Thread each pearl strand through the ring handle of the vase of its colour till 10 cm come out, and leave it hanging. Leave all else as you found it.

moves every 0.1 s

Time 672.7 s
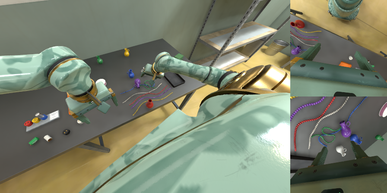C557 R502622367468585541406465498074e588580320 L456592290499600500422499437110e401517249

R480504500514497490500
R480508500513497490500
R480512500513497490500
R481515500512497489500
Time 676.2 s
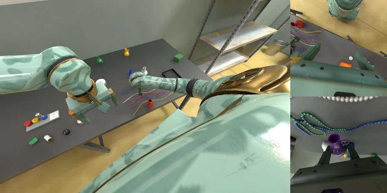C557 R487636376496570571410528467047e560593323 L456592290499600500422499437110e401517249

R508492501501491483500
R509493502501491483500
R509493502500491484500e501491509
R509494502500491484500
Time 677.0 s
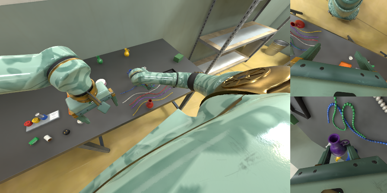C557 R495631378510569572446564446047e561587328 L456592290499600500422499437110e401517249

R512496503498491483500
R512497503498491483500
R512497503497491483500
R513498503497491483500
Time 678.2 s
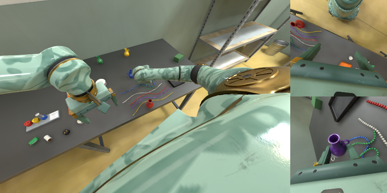C557 R510630383532564570524566429047e563579333 L456592290499600500422499437110e401517249

R512502502494492483500
R512502502493492483500
R512502503494492484500
R511503502494493484500
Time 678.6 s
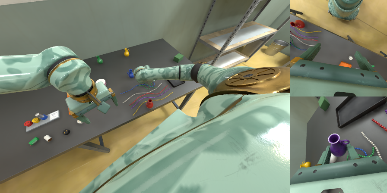C557 R515631384539562568547550427047e563578334 L456592290499600500422499437110e401517249

R511504502493493484500
R511504502492492484500
R510504502492492485500
R509505502492493484500
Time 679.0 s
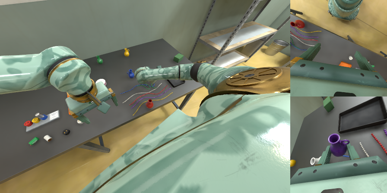C557 R520633385546560566565529429047e563577334 L456592290499600500422499437110e401517249

R509506501492493484500
R509507501492493485500
R509510502493494487500
R510516503495496491500
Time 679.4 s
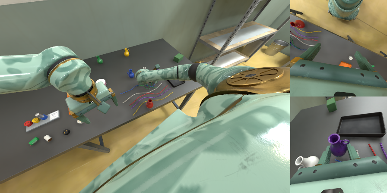C557 R524637386552556564575506434047e561578335 L456592290499600500422499437110e401517249

R509518502497498495500
R505515501
R502509499
R501504499
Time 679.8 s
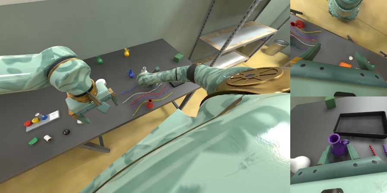C557 R526643387553556564577500436047e560579334 L456592290499600500422499437110e401517249

hold
hold
hold
R500500500500500500525
hold
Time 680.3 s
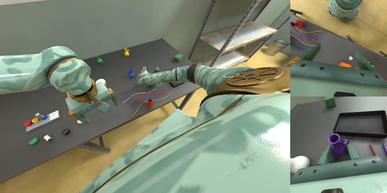C557 R526644387553556564577500436047e560580334 L456592290499600500422499437110e401517249

hold
hold
R497496496
R491490489e499498501
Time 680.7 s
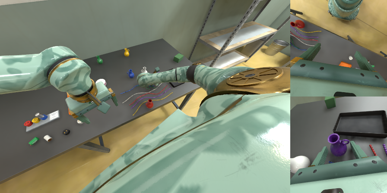C557 R526643386553556564577500436072e559580334 L456592290499600500422499437110e401517249

R485484481499499501500
R480479476498498500500
R481481478495495500500
R485489485491491500500
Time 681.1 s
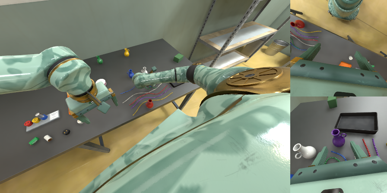C557 R518636378550558564579499439072e559580334 L456592290499600500422499437110e401517249

R489495491488488501500
R491497493487487501500
R490497494488486501500
R490498494489486501500
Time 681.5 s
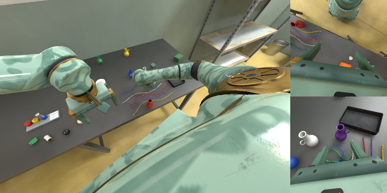C557 R514634375538570561589490455072e563576335 L456592290499600500422499437110e400517249

R489498493489486502500
R490498492489485502500
R490498493489485502500
R489499493490484502500
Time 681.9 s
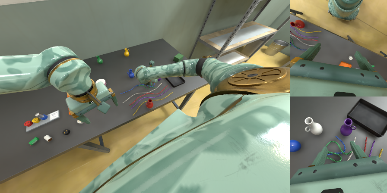C557 R510634372524580555597487477072e567572336 L456592290499600500422499437110e400517249

R489499493491484503460
R489500493491484503460
R490501493492484503463
R490502493493484503500
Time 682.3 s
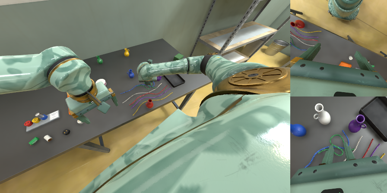C557 R505634369508587548599489502023e571569337 L456592290499600500422499437110e400517249

R491502493493483504500
R491503493493483504500
R492503494494483504500
R493504494495483505500
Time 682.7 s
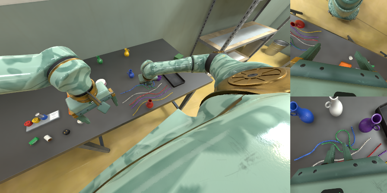C557 R501636366493592539596496527024e575567336 L456592290499600500422499437110e400517249

R495503496496487504500
R497502498
hold
R500500499500499500500
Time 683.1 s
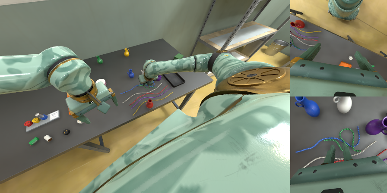C557 R500637365485593535592500538024e577566335 L456592290499600500422499437110e401517249

hold
hold
hold
R501506499500501500494
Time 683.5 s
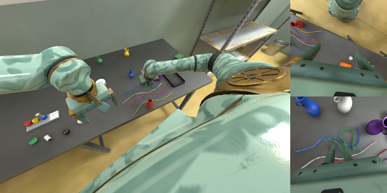C557 R500637365485593535592500539024e577566335 L456592290499600500422499437110e401517249

R501513498
R501518497
R500519498
R500516499
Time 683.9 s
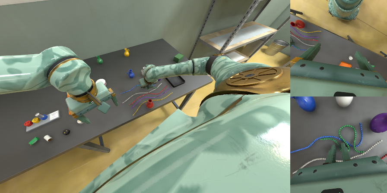C557 R500645364486593535592500538018e576569334 L456592290499600500422499437110e400517249

R500512500500501500500
R500506500
R500505500499500500500
hold
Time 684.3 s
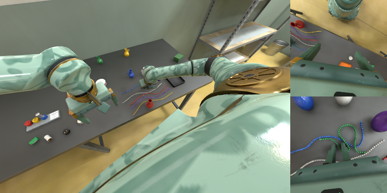C557 R500646365486593535593500538018e575570335 L456592290499600500422499437110e400517249

hold
R500505499500500500482
hold
R500505499
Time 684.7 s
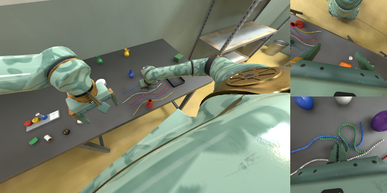C557 R500646364486593535593500538004e575570335 L456592290499600500422499437110e400517249

hold
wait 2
R492502498
R484499495499500501500
R474496491
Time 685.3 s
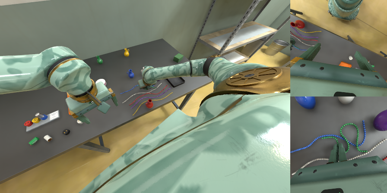C557 R497646363486593534593500538004e573571335 L456592290499600500422499437110e400517249

R470494489
R469495487
R469496487
R470498487e472507503
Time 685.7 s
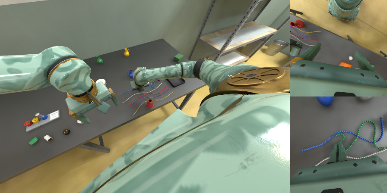C557 R485644358485593534593501538004e564575336 L456592290499600500422499437110e401517249

R470500486500499500500
R470502487
R471504487
R477506490
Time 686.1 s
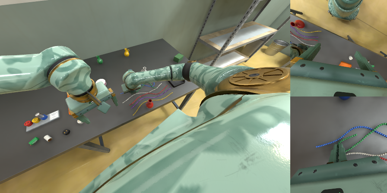C557 R472645353485593534592501538004e552578336 L456592290499600500422499437110e401517249

R483507492
R491505496
hold
R497505499
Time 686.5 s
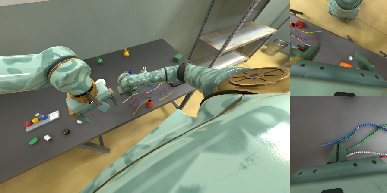C557 R468646351486593535592499538004e546580335 L456591290499600500422499437110e400517249

R497505498499500501500
hold
hold
hold
R497505499499500501512
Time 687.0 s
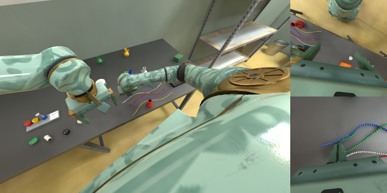C557 R468645351486593535592499538004e547580335 L456592290499600500422499437110e400517249

hold
hold
hold
R499499501499502502500 L499501502501496499460
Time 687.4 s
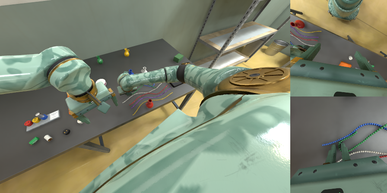C557 R467645351486593535592500538017e546580335 L456591290499600500422499437110e400517249

R499489502499505504500 L498503504502489498460
R500478506500508507500 L498503505503484497460
R502472510500512509500 L498503506503482496460
R503472515500515510530 L498503506503481496463
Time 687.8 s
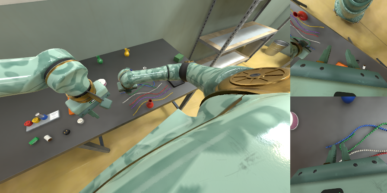C557 R468638353482592536596508527016e550578336 L455593292503600503437505423031e398520248

R502474519500516511500 L497504507503481496500
R503475524499516511500 L497504508503482496500
R503476527499515511500 L497503509503482495500
R503479531499515511500 L497503510503482495500
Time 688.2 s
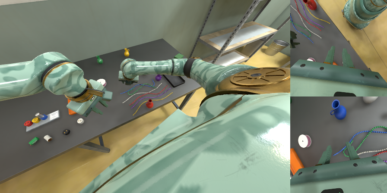C557 R469628363477589540597523504046e554574338 L454594295507599509460511409024e395524246

R503481534499515511500 L496503510503482495500
R504483538499515511500 L496503510502482495500
R504484541498515512500 L496503511502482494500
R505486543498514512500 L496503511502482494500
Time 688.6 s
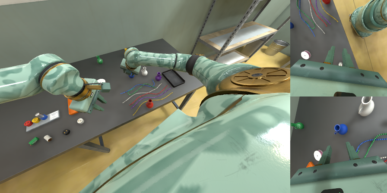C557 R470621379472586543591539482046e556571339 L452596300512598515487516402024e393529244

R505488544498514512500 L495503512502482494500
R505490547498514513500 L495503513501483494500
R504493548498514513500 L495502513501483493500
R505495549498514513500 L496502511501485494500
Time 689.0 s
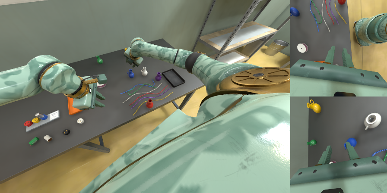C557 R472617398466582546577552463046e555570340 L450597305516597520514518403024e391533243

R505497549498514512500 L497501508501490496500
R504498544498512511500 L498500504501495498500
R504499535498509509500
R503500522499506506500 L500500500500499500500
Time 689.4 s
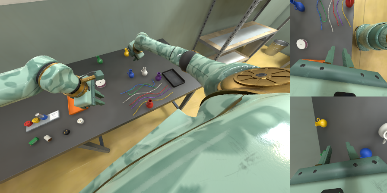C557 R474617417462578549560561449046e548569341 L449598307518596523524518405024e391535242

R501500509
L501500499
hold
hold
